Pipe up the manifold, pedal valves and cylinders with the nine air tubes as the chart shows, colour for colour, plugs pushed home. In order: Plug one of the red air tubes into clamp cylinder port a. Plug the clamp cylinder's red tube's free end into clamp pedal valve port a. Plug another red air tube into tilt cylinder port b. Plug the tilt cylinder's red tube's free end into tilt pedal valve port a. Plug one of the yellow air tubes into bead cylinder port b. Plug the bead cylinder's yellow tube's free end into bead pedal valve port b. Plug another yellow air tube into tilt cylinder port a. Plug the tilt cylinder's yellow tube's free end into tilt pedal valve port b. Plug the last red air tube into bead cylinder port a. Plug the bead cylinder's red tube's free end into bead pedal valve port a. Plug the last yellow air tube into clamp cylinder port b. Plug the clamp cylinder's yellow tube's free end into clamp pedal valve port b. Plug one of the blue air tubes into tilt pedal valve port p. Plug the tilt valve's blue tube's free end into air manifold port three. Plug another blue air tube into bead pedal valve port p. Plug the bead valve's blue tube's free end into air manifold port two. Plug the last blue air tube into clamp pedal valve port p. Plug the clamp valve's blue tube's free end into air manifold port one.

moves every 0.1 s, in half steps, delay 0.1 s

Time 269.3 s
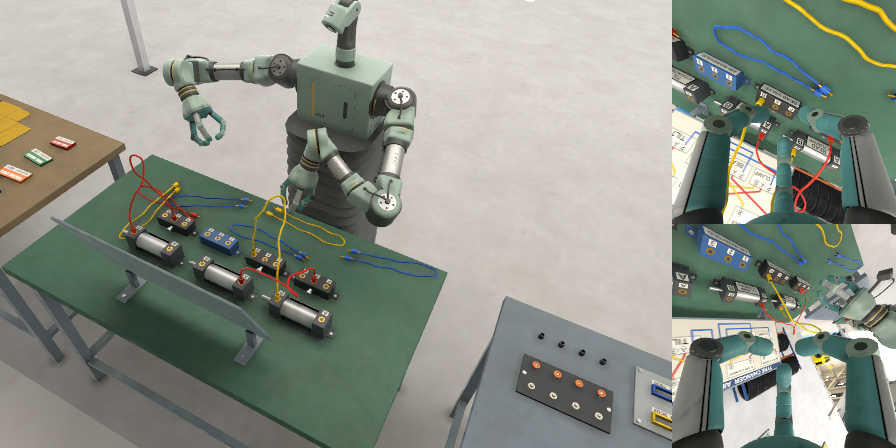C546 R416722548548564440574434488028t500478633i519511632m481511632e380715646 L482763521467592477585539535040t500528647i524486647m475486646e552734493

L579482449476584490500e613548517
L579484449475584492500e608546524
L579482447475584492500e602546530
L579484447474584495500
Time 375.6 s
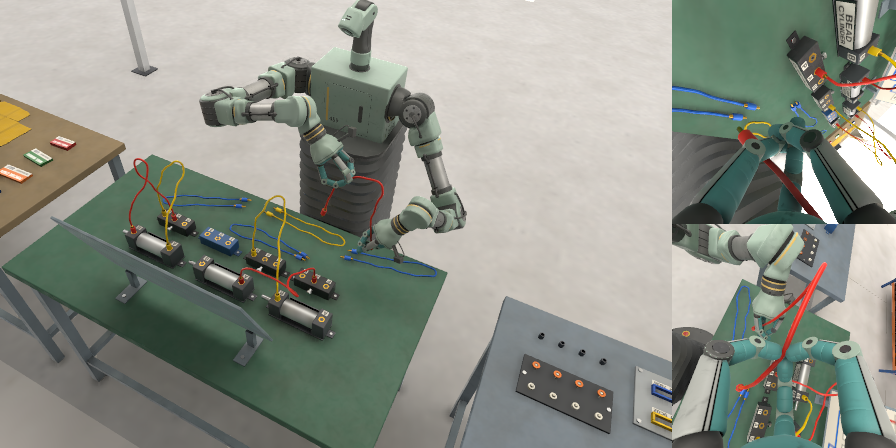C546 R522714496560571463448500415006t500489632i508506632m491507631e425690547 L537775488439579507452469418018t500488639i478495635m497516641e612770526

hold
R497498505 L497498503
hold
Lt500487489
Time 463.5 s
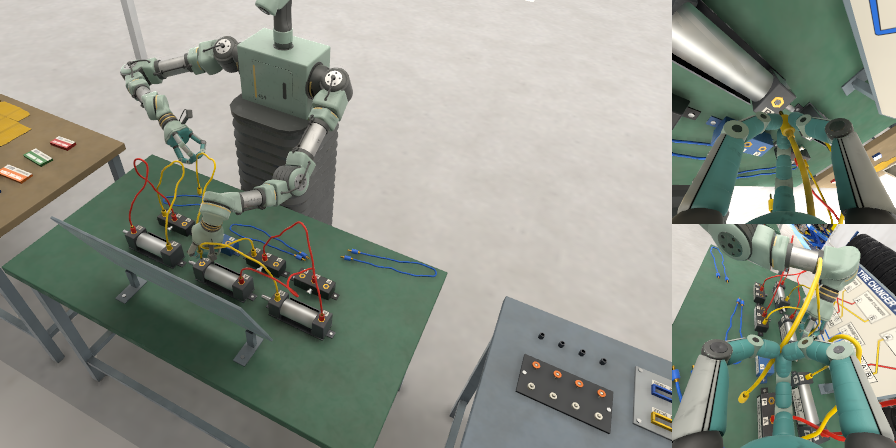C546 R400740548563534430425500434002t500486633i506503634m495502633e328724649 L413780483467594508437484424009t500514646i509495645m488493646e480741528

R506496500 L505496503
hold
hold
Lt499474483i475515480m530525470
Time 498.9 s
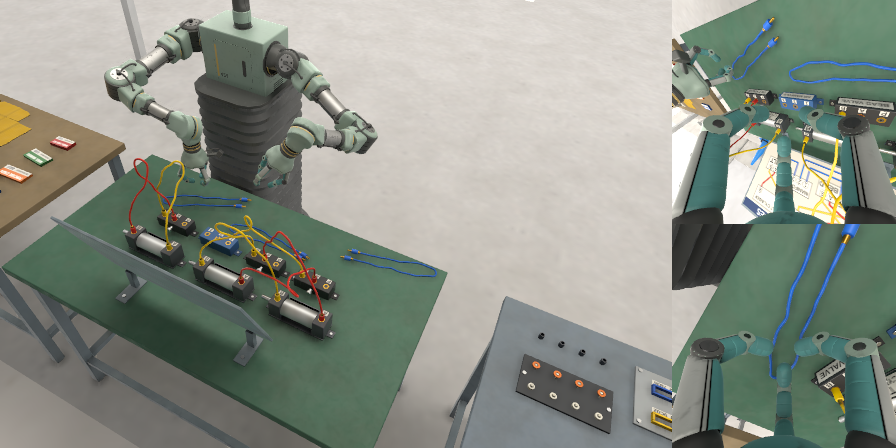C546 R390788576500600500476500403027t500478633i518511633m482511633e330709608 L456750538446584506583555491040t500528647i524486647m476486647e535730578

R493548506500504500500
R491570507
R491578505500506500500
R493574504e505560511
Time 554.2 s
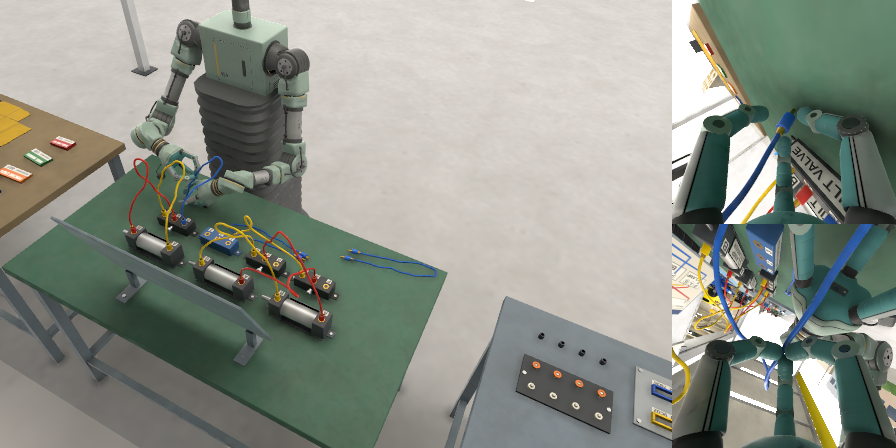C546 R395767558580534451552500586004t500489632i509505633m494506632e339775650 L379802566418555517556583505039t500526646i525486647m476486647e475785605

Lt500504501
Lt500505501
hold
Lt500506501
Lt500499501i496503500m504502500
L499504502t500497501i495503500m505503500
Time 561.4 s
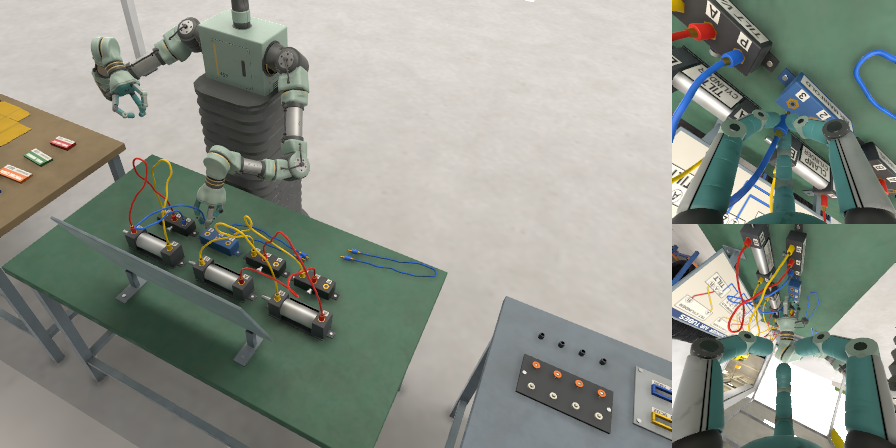C546 R350722580548564440578500563027t500478633i519511632m481510632e299737655 L408787522475594476568535565009t500511645i512493646m488493646e479759569

L502534499
L502528499
L502520501t500479487
L502514501
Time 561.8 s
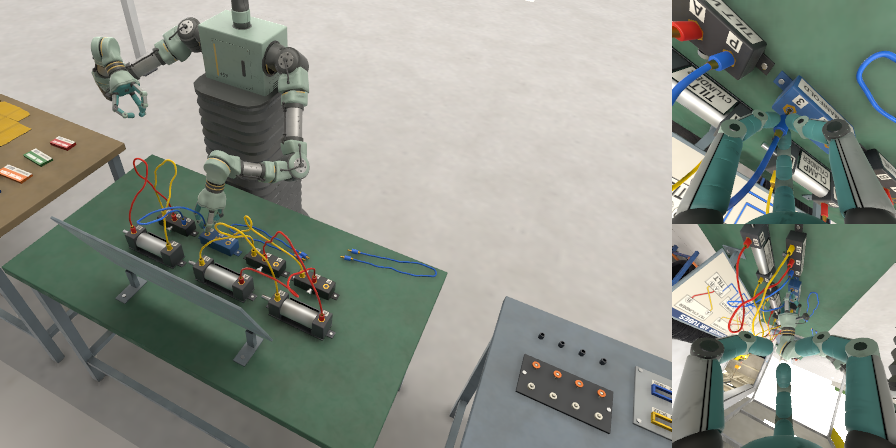C546 R350722580548564440578500563027t500478633i519511632m481510632e299737655 L408791522475594476568534565009t500511645i512493646m488493646e478761570

L502512501
L502510501
L502508501
hold
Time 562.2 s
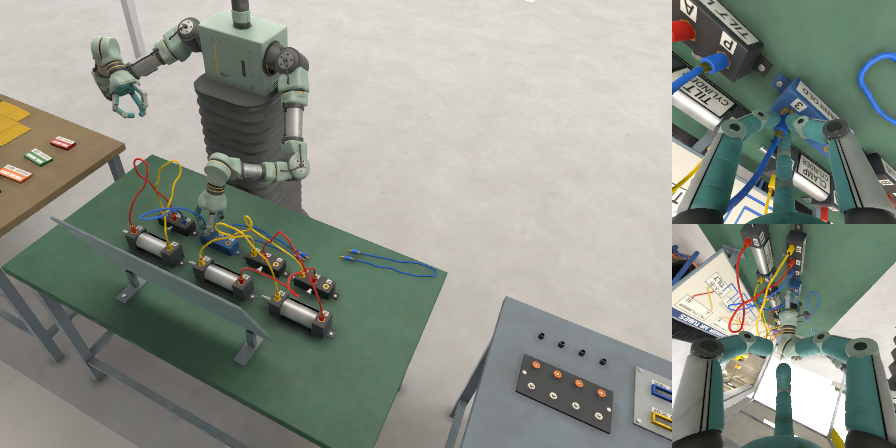C546 R350722580548564440578500563027t500478633i519511632m481510632e299737655 L408793522475594476568534565009t500511645i512493646m488493646e478762571

hold
hold
hold
Lt500480487i465515471m535515472
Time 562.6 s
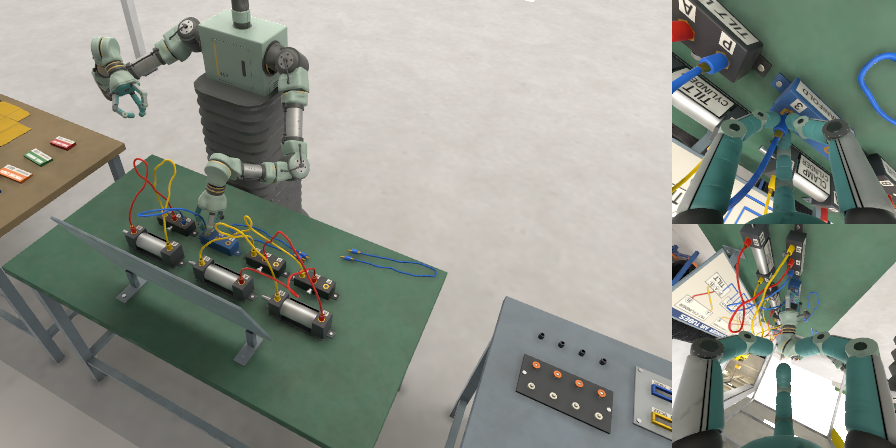C546 R350722580548564440578500563027t500478633i519511632m481510632e299737655 L408794522475594476568534565009t500511645i512493646m488493646e478762571

hold
L502508501
L503514503
L503520503
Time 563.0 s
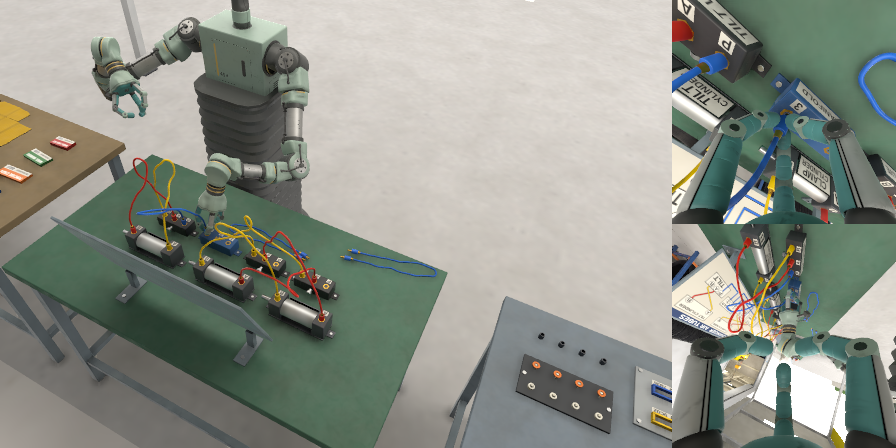C546 R350722580548564440578500563027t500478633i519511632m481510632e299737655 L408794522475594476568534565009t500510645i512493646m488493646e478762571

L505522503
L505526503
L505528505
L505532505
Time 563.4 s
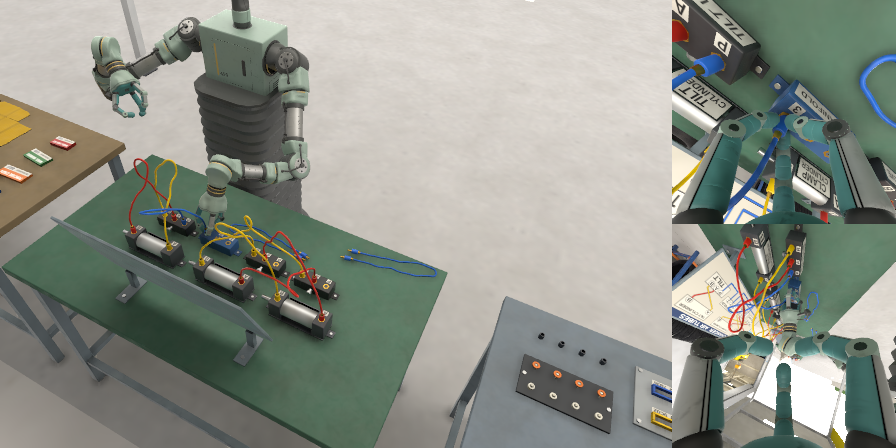C546 R350722581548564440578500563027t500478633i519511632m481510632e299737655 L408796522475594475568535564009t500510644i512492646m488492646e479763572

L505528503t500482489
R502498499 L505530503t500479486i468520473m532520473
hold
hold
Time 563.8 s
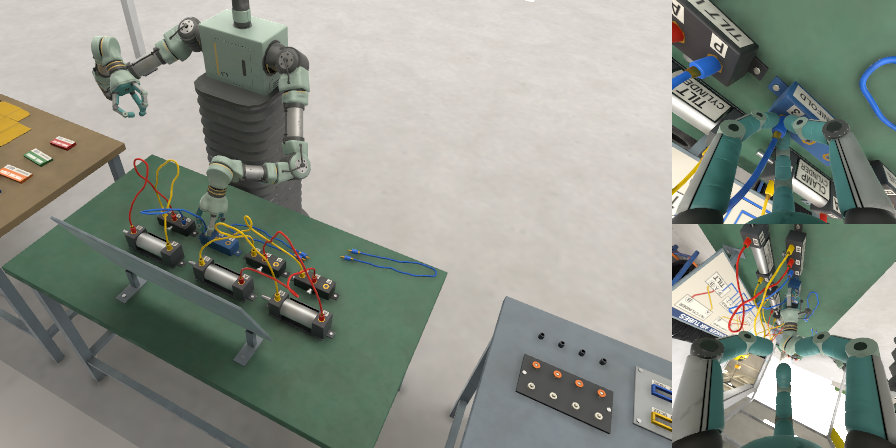C546 R350722581548564440578500563027t500478633i519511632m481510632e299737655 L408797522474593475568536564009t500509643i512492646m488492646e479763573

hold
L503514503t500485491i476515483m524515483
L503500503t500496498i492505496m508505496e492502500
L503498503t500501500i501500500m499500500
L505494505t500502500i501499500m499499500
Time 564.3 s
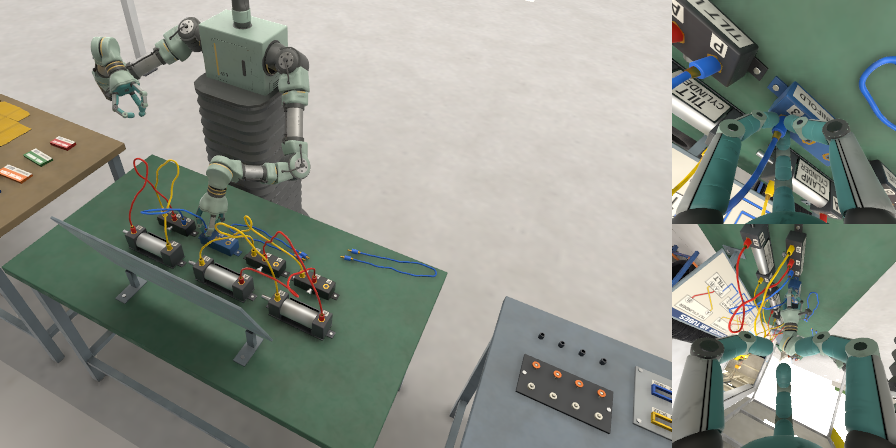C546 R350722580548564440578500563027t500478633i519511632m481510632e299737655 L408796522475594475568535564010t500509643i512492646m488492646e479763573

L509476510t500504500i502499500m498499500
L517450518t500505501i503498500m497498500
L532424535t500514502i510494499m490495499
L550408553t500513503i510495500m489495500
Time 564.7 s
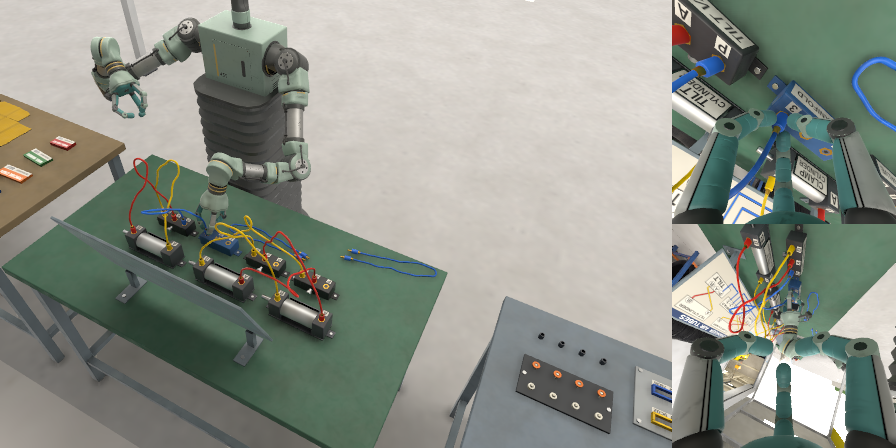C546 R350722580548564440578500563027t500478633i519511632m481510632e299737655 L409793523475594476568534565018t500514644i516490646m484490647e480763572

L566408575501500502500t500511502i507497500m493497500
L578412593
L584410599502504501500e602436480
L587404596502510501500t500501500e604424479
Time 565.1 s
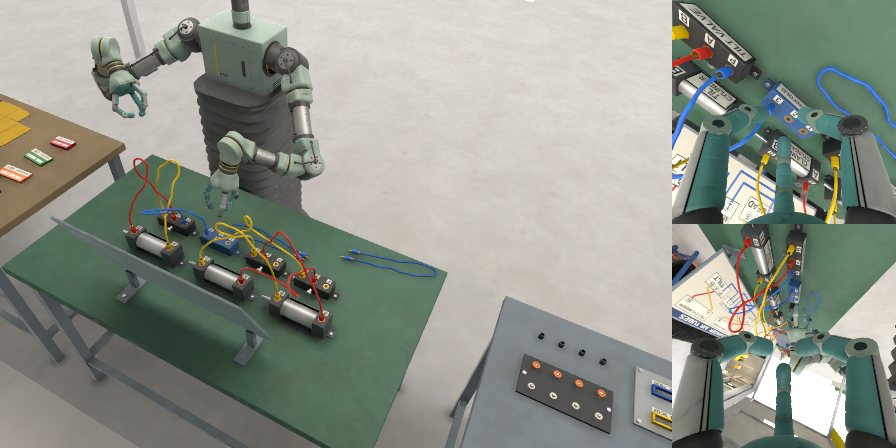C546 R350722580548564440578500563027t500478633i519511632m481510632e299737655 L419779535474593475568536565039t500527646i524486646m476486646e491757569

L591402574503528503500e605424490
L599406549504546505500t500501500e610436507
L596418517503564510500e601460526
L593432493500574515500e587480538
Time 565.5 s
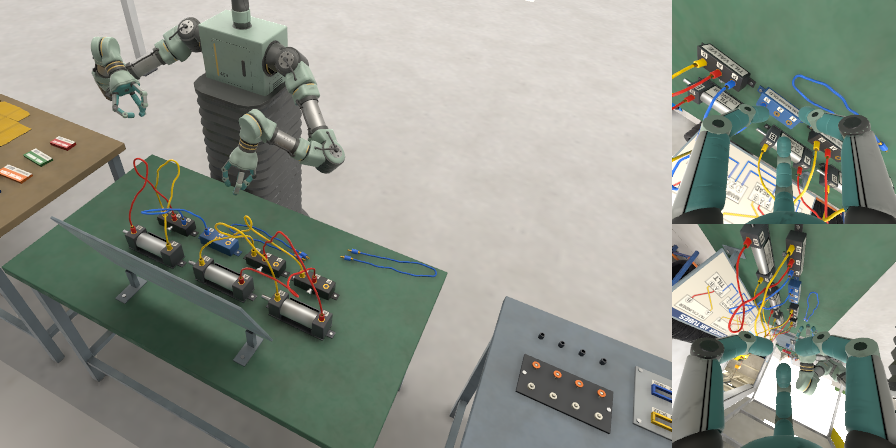C546 R350722580548564440578500563027t500478633i519511632m481510632e299737655 L433764546469593481576537554040t500528646i524486646m476486646e508745567

L587444476497578519500e567494540
L585450468493576521500e553498535
L576454468491570521500e537500527
L567458473491562521500
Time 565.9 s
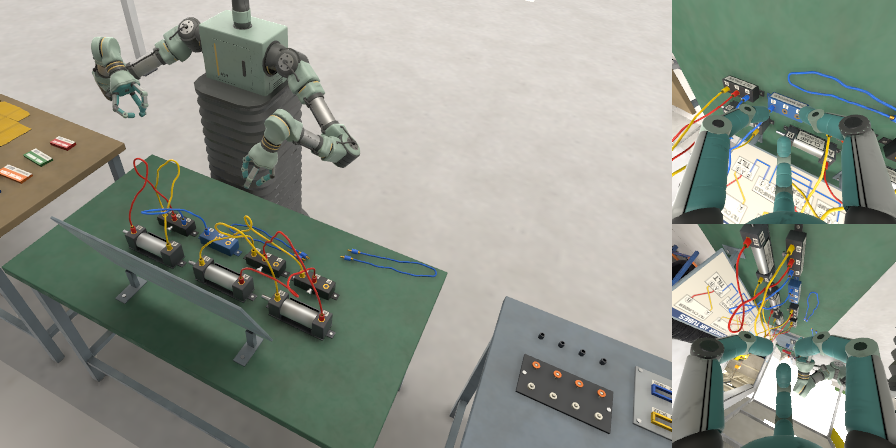C546 R351722580548564440578500563027t500478633i519511632m481510632e299737655 L446755543455589495587545519040t500528646i524486646m476486646e521743574

L552466479493550519500
L539476485494538514500
L525484491
hold
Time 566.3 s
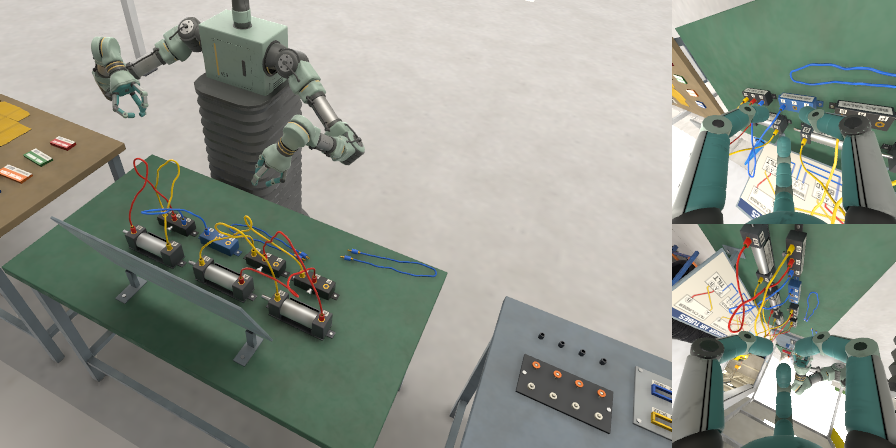C546 R351722580548564440578500563027t500478633i519511632m481510632e299737655 L454751539447585504585553496040t500528646i524486646m476486646e525742576

L504494501
L501496502498502501500
hold
hold
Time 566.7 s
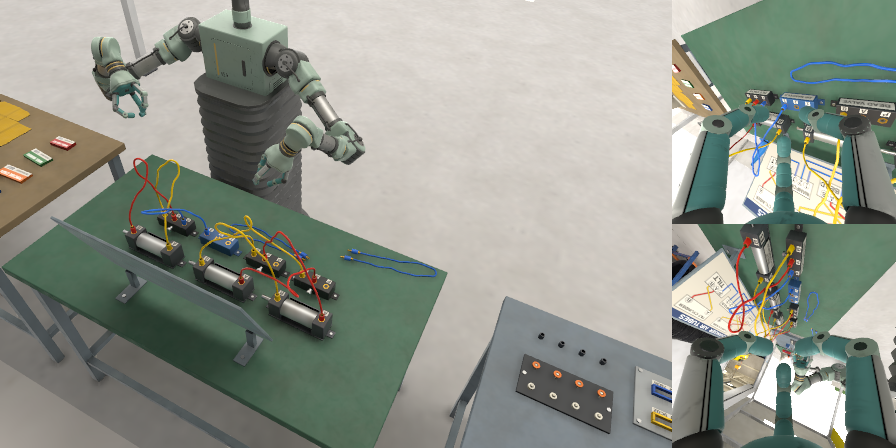C546 R351722580548564440578500563027t500478633i519511632m481510632e299737655 L455750539446584506583554491040t500528646i524486646m476486646e526742577

hold
L501498504
B500505500
B500514500
B500525500
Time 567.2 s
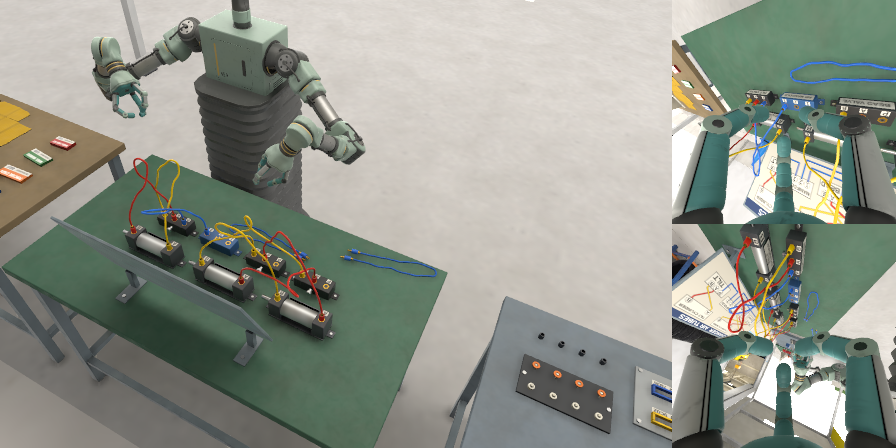C546 R351722580548564440578500563027t500478633i519511632m481510632e299737655 L455750539446584506583554490040t500528646i524486646m476486646e527742576

B501534499
B501543499
B500550500
B500556500
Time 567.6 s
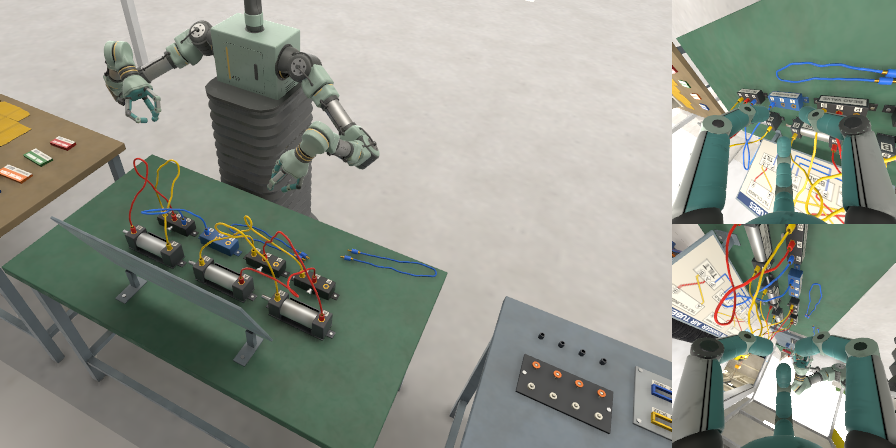C546 R365722572548564440578500563027t500478633i519511632m481510632e312737648 L470750531446584506583554490040t500528646i524486646m476486646e539742570

B501559499
B501561499
B501562499
B501561499
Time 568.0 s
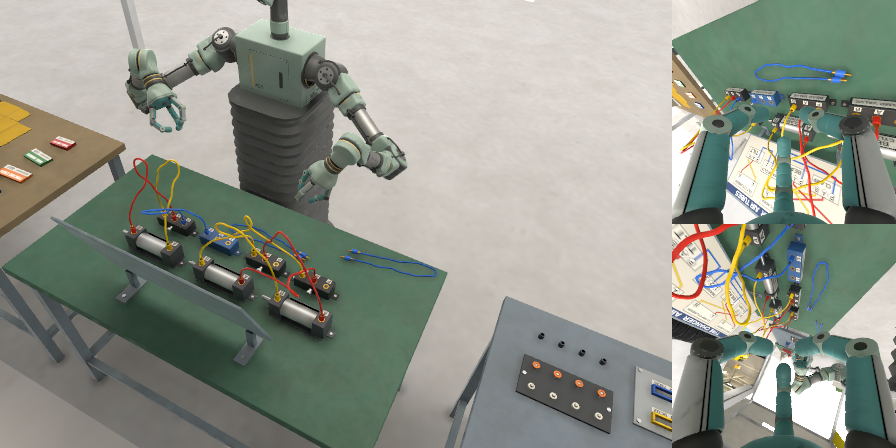C546 R388722561548564440578500563027t500478633i519511632m481510632e334737638 L493750519446584506583554490040t500528646i524486646m476486646e561742559

B501558500
B500553500
B500546499
B500539499
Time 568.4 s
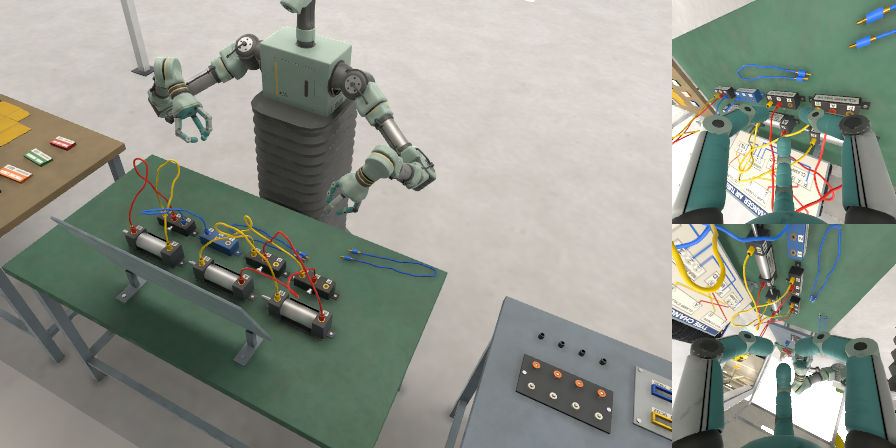C546 R410722550548564440578500563027t500478633i519511632m481510632e356737627 L515750508446584507583555490040t500528646i524486646m476486646e583742547

B501530500
B501520500
B500510500
hold
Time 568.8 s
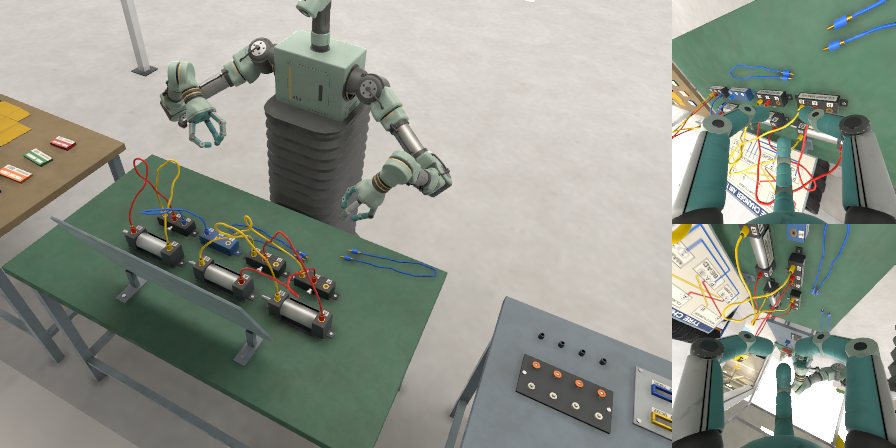C546 R420722544548564440578500562027t500478633i519511632m481510632e368737621 L525750503446584506583555490040t500528646i524486646m476486646e594742540

hold
hold
hold
hold
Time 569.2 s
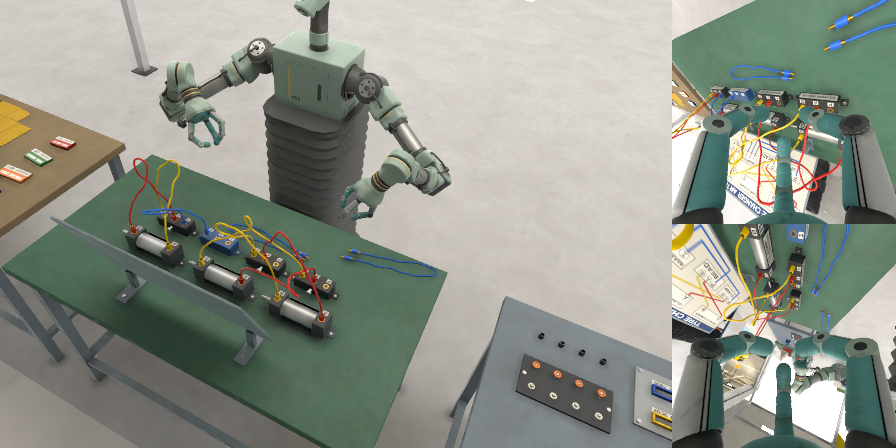C546 R419722545548564440578500562027t500478633i519511632m481510632e368737621 L524749503446584506583554490040t500528646i524486646m476486646e595742540

R508502498496492509500
R510506499493482521500
R516512498488470532500
R522518496485460544500 L497496505
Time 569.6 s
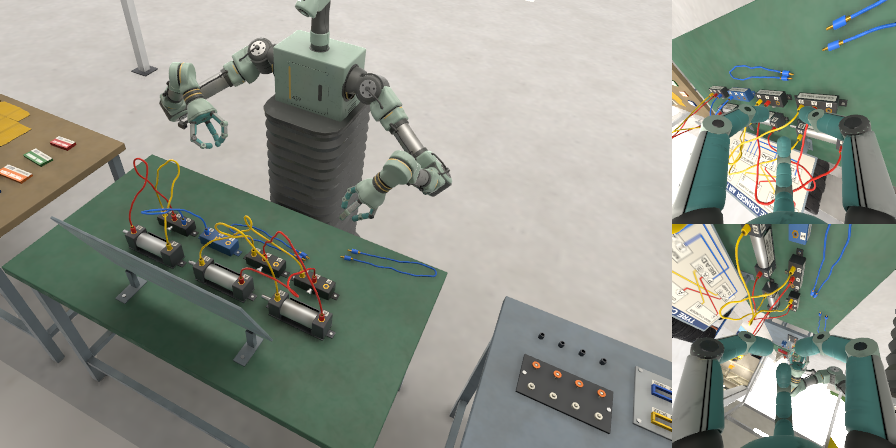C546 R421723544547566441575506566027t500478633i519511632m481510632e368736620 L525750503446584506583555490040t500528646i524486646m476486646e595742540

R527522493483452550500
R530524490482446555500
R534524488482442555500
R534524488484440554500
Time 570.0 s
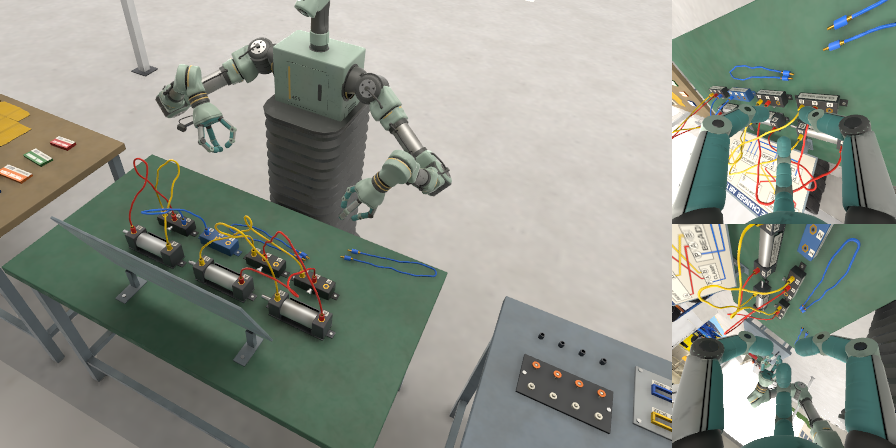C546 R424727543544572446555527579027t500478633i519511632m481510632e367731617 L524750503446584506583555490040t500528646i524486646m476486646e595742540

R535524490484438554500
R533524491485436552500
R533524491485436552500
R532526489487434549500
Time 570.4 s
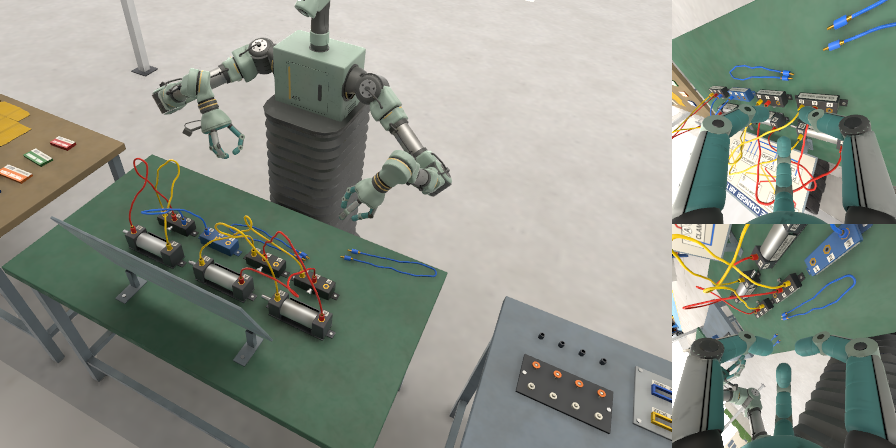C546 R430731541538580453515545588027t500478633i519511632m481510632e367724611 L524750503446584506583555490040t500528646i524486646m476486646e595742540

R532526489489432549500
R532526489490430546500
R533528491491430544500
R533530491493428543500e524468452
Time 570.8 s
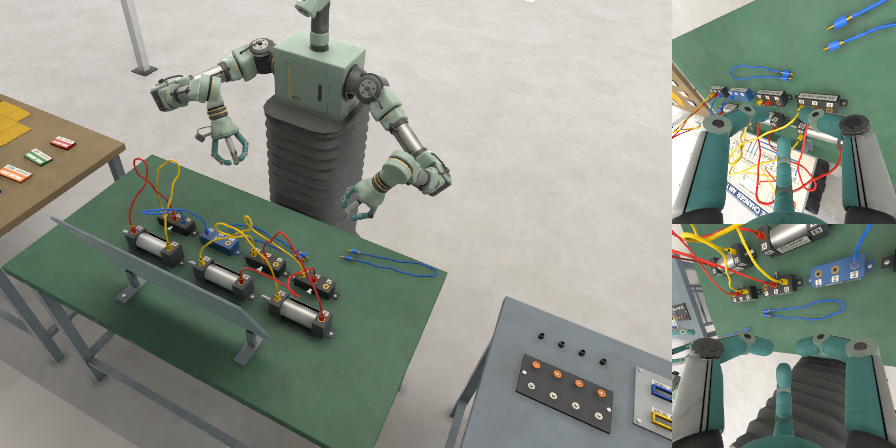C546 R435736539531587461465548580027t500478633i519511632m481510632e369716604 L524750503446584506583555490040t500528646i524486646m476486646e595742540

R533536491495428541500
R532540489495426541500
R532546489496426538500
R532548489498424536500
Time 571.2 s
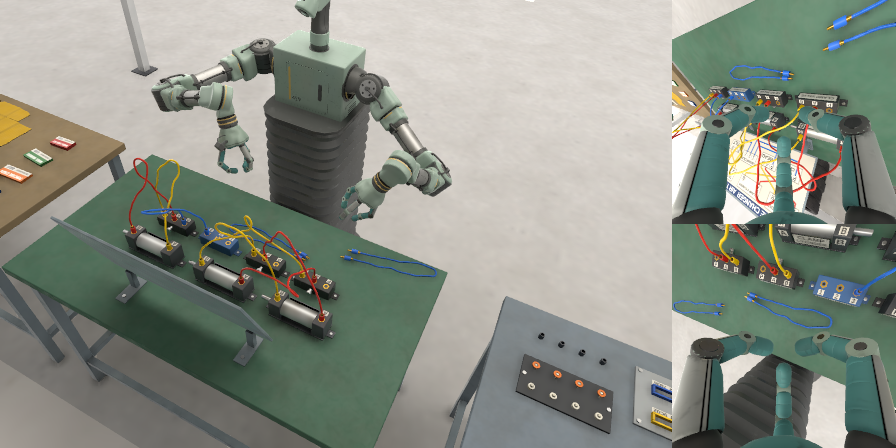C546 R440743537524592470427538557027t500478633i519511632m481510632e373711597 L524750503446584506583555490040t500528646i524486646m476486646e595742540

R533554491499424534500
R533558491501422533500
R532562489502422531500
R532564489504420530500
